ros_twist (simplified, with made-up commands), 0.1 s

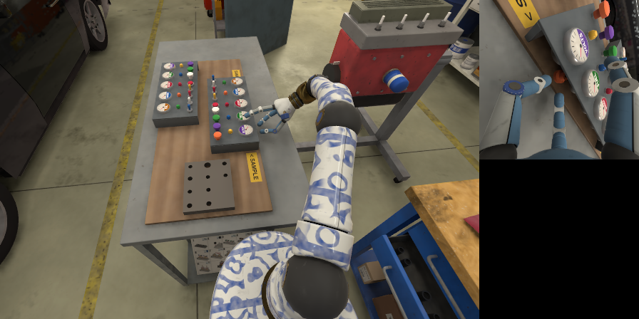R 641 -33 910, -3 77 -64, 85 35 39, 70, tips 0 -23 147, 71 41 146, -20 12 147. Base. Camera 14 140 1542, 60 -9 -80, -14 -99 0

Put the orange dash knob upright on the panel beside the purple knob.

twist: {linear: {x: 0.001, y: 0.030, z: -0.010}, angular: {x: 0.62, y: 0.00, z: -0.17}}
gripper: {position: 0.069}
thumb: {thumb_x: 0.000, thumb_y: 0.000, thumb_z: 0.000}
index: {index_x: 0.000, index_y: 0.000, index_z: 0.000}
middle: {middle_x: 0.000, middle_y: 0.000, middle_z: 0.000}
cmd_vel: {linear: {x: 0.000, y: 0.000}, angular: {z: 0.00}}
